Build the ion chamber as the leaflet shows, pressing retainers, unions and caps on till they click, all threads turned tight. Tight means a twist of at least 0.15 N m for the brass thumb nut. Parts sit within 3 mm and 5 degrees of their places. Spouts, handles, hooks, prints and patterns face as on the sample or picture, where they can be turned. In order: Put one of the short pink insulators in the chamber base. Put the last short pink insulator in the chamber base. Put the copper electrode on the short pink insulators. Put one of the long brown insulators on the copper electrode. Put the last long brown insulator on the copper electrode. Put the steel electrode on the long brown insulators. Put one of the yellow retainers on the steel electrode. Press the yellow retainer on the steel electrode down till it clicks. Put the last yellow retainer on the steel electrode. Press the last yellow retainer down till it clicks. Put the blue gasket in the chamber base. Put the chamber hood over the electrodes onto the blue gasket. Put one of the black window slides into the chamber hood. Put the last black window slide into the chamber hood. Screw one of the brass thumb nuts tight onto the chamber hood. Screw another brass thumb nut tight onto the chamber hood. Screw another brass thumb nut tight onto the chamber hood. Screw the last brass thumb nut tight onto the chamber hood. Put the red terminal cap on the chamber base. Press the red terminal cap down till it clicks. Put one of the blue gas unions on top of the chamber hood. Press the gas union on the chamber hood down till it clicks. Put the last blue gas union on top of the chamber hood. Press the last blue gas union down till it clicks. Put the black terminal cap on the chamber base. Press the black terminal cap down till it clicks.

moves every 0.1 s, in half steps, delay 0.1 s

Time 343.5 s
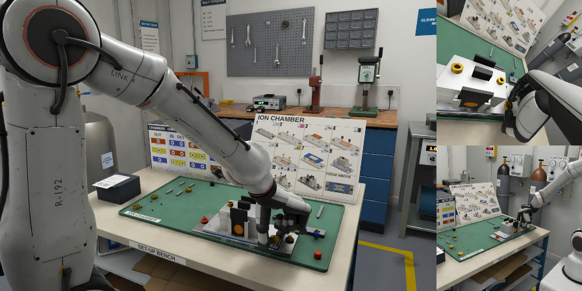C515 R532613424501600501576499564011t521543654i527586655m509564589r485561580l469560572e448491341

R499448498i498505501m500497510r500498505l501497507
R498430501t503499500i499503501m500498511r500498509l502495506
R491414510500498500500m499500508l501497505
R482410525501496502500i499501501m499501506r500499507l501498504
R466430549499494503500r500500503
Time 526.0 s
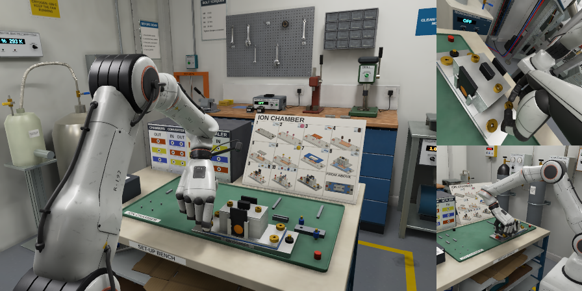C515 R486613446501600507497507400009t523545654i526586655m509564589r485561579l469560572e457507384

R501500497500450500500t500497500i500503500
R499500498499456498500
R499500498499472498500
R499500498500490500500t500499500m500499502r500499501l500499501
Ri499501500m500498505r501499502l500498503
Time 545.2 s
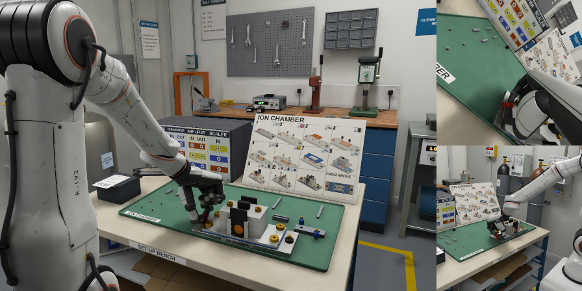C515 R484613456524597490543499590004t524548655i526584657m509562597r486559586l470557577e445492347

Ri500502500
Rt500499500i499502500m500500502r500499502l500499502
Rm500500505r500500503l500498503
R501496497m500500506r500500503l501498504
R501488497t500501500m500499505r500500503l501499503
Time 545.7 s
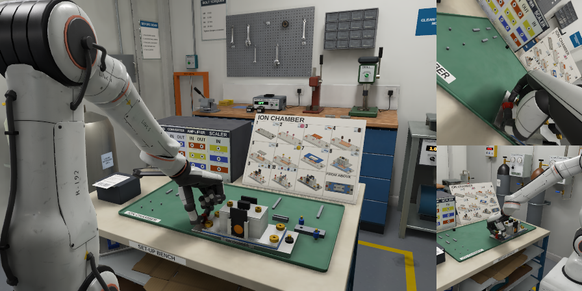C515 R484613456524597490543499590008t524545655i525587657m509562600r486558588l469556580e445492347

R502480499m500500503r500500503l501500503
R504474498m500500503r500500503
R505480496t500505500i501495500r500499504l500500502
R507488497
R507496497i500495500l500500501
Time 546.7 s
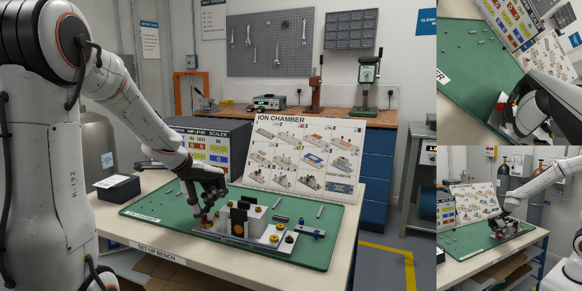C515 R486608456524597490543499590000t524553655i526578657m509561605r486557594l470555584e444491344

R499502498t500504500
R501506497t500504500
R501510497t500501499i500498499r500500499
R501512497t500501499i500497499m500500497r500500497l501501498
R502516495498500501500m500500495r500500496l501501496
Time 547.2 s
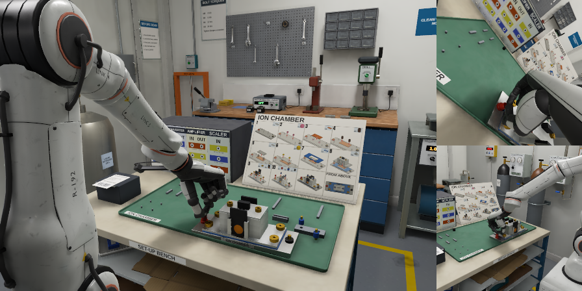C515 R486609456524597490543498590000t524556655i527574656m509561605r486557594l470555584e444491345

R502518495r500500496
R501522493t501506498i501495499m500500496r499500496l500501497
R501526493t502509496i502492497m500500495r499500496l500501497
R501530491t502510495i502491496r500500496l500501497
R501534491t501509496m500500496r500501496l501501497
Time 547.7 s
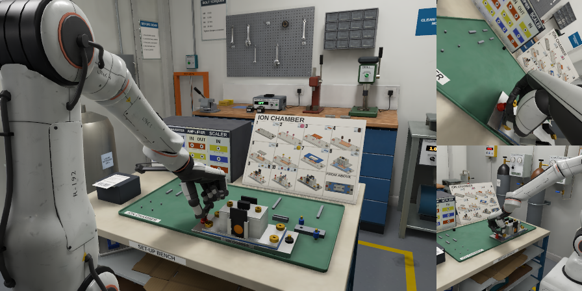C515 R486610457523597491543498590000t524557653i528572654m509562597r486557587l470557579e445491345

R502536488i500492498m500500496r500501496l501501497
R502538488m500500496r500501496l500501497
R501542487t502509498m500501496r500501496l500501497
R501500502500500500500m500501497l500501497
Rm500501497r499502498
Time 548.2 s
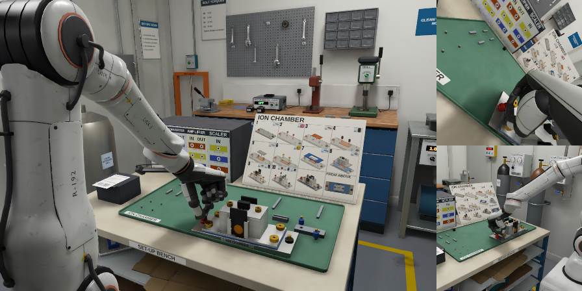C515 R486610457523597492542498591000t524557652i527572653m509562591r486559581l469559574e445492346

R503504501m500501498
Rr499502499
hold
hold
R500492496
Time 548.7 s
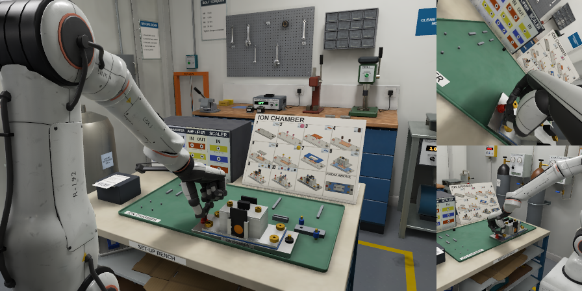C515 R486610457523597492542497591000t524557654i527572655m510564589r485561580l469559572e445492345

R503476497t502505497i501497498m500500503r500500502l501499502
R512452497500506500500t501496500i499507500m499500506r501496505l501497507
R524434496501514502500t500489501i498515501m499497511r501495509
R553432493502528506500t500488501i498515501m500499508r500498510l501498509
R579440491503540507500r500500508
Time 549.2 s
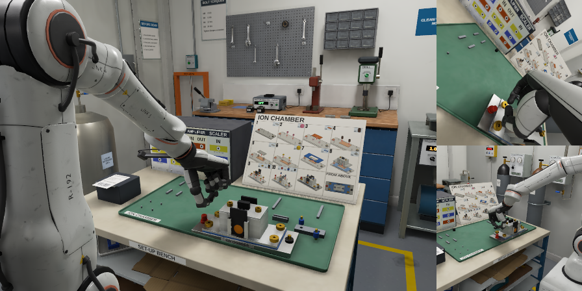C515 R490599456521597491549497587001t524550654i526583656m509562598r486556587l469556579e444491341

R599456489505550507500m500500503l500499505
R606472489505556507500m500500503l500500502
R609486487507558506500m500500503r500500501
R611492486508558503500m500500503
R611496486508558503500m500500503
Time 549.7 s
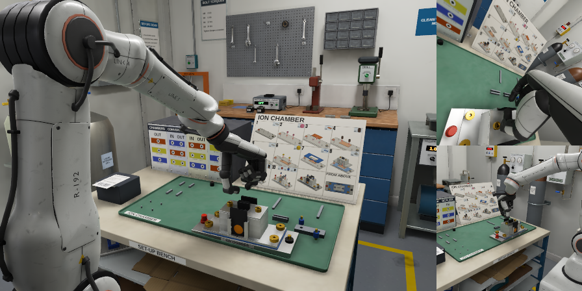C515 R516590454508599490584499554010t524544655i525589656m509562603r486557593l470556585e447492347

R609498487507558501500
R609504487508558499500
R608512488510556498500
R601530488508552499500
R590548489507548497500
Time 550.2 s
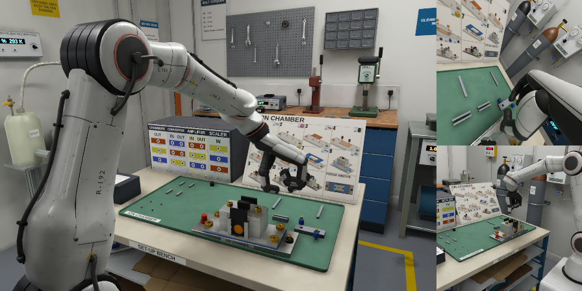C515 R545591451500600497600500503010t524544655i525589656m509562605r486557594l470556585e458496362

R562560492505534496500
R534562494503518497500
R514548497
R503532497501502497500
R499518498
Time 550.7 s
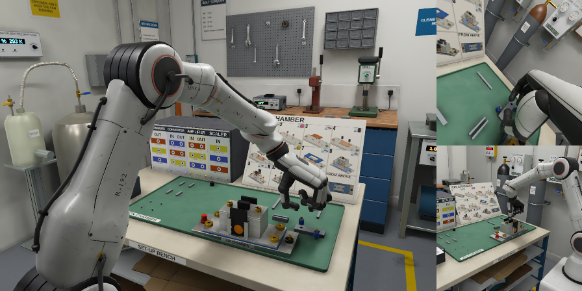C515 R557605450500600500598500483010t524544655i525589656m509562605r486557594l470556585e468503372

R497510499
R499502498499500498500
hold
hold
hold
R498506505
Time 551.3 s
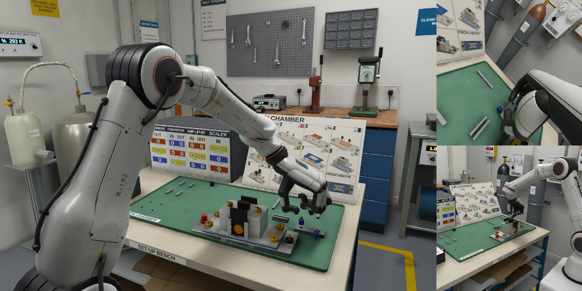C515 R557607450501600500598499482010t524544655i525589656m509562605r486557594l470556585e469504373

R498516510
R496528512
R498532510
R498528505
R497520499
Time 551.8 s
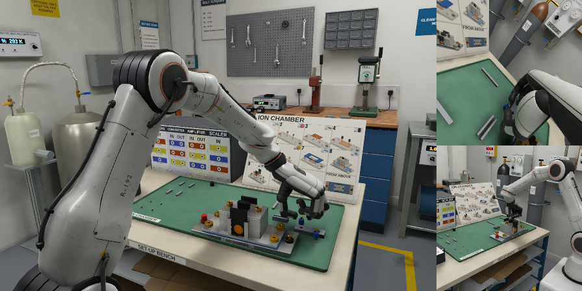C515 R556614453501600500598499482010t524544655i525589656m509562605r486557594l470556585e470506376

R498512496
R499508498
hold
hold
Rt500503500i500498500
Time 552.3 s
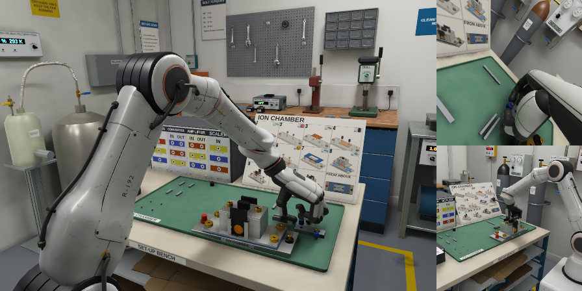C515 R556617453501600500598499482010t524544655i525589656m509562605r486557594l470556585e471507377

Rt500505500i500496500
Ri500496500
Rt500503500i500495500
Rt500502500i501495500
Rt500502500i501495500
Rt500499499i500499499
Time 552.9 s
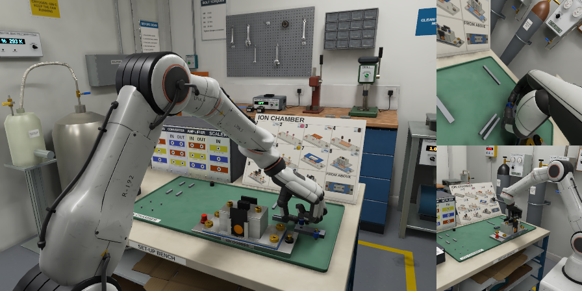C515 R556617453501600500598499482002t524549655i525584657m509562605r486557594l470556585e471507377

Rt500501498i500498498m500500498r499501498l501500498
Rt501504498i501496498m500499495r500500496l501500496
Ri501497498r500500496
Rt501505499i501496499m500500495r500500496l501501496
Rm500500495r500500496l501501496
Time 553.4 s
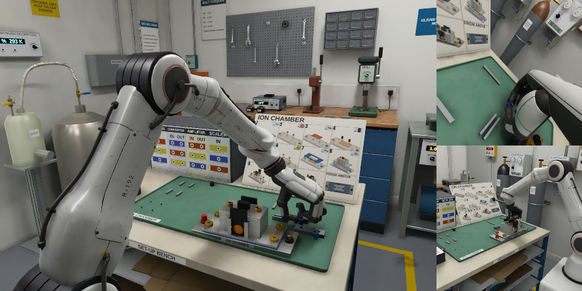C515 R556617453501600500598499482001t525550654i526582656m509561601r486557590l470556581e471507377

Rr500500496
Ri500495498m500500496r500501496l500501497
Rm500500496r500501496l500501497
R499496498
R499486498t500505498m500501496r499501497l500501497
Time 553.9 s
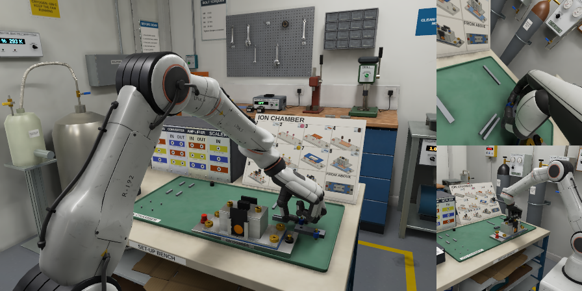C515 R556617453501600500598499482000t525550654i526582656m509561594r486557584l470558576e471507377

R499472498502498499500
R492454497502492499500
R481440495500486500500m500502498r500502498l500501498
R459430495501474502500
R440432492501460502500
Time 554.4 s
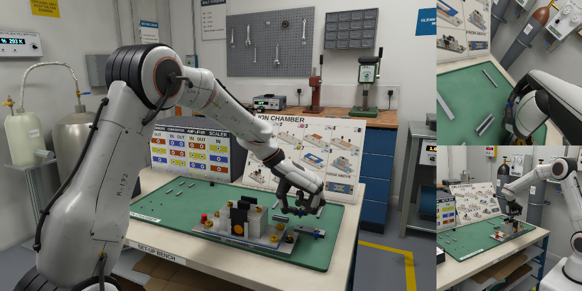C515 R554608452501600501599499488001t524550654i526582656m509563590r486559581l469559573e467503372

R431438490500452500500r499502499
R429450490500448500500
R427460491501448502500
R425466492501448502500
R430470492501450502500
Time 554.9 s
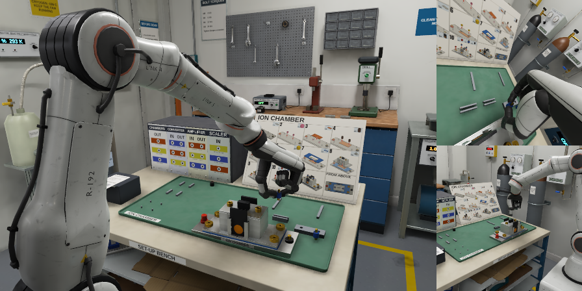C515 R536593450502600501595498531002t524550654i526582656m509564589r485561579l469560572e454494353

R434474493501452502500
R439478493501456502500
R440482492499458503500
R448486494500462504500
R450490495502464504500
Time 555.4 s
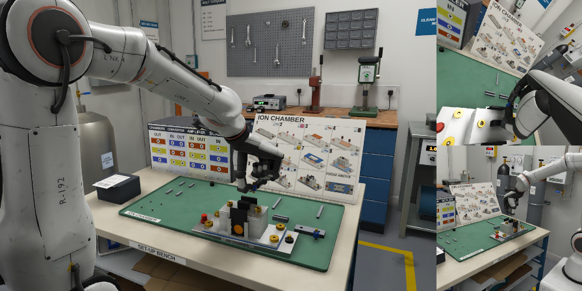C515 R519587449502600501573498568002t524550654i526582656m509564589r485561579l469560572e445491339

R450494495502464504500
R450498495502466504500
R459508495502472504500
R468518496499478503500
R481524497499486503500
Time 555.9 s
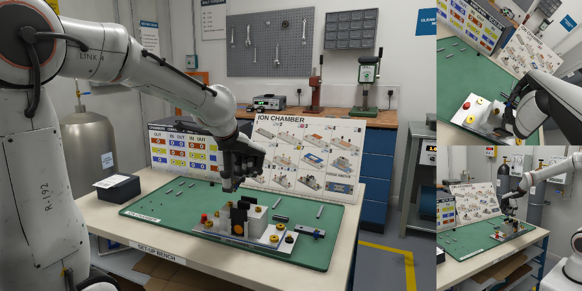C515 R506586447502600501549498587002t524550654i526582656m509564589r485561579l469560572e441491332

R491524499
R497516499501498502500
R499508498
R500502500501500502500
hold
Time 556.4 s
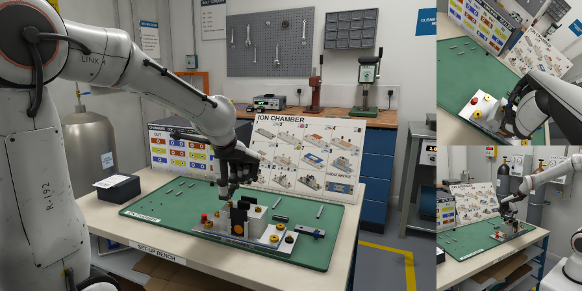C515 R503591447501600501542499591002t524550654i526582656m509564589r485561579l469560572e441491333

hold
hold
R501500497
R499504498
R499508498
R497508499
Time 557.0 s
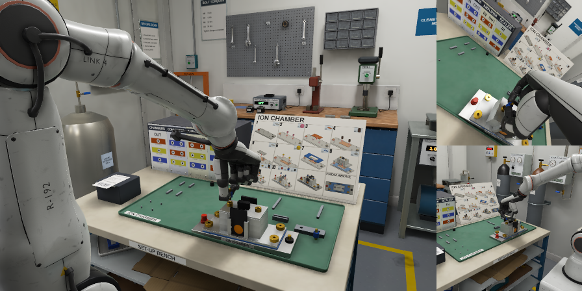C515 R503591447500600501543499591002t524550654i526582656m509564589r485561579l469560572e442491334

R499508498
R499508498
R499508498
R499508498
R499510498
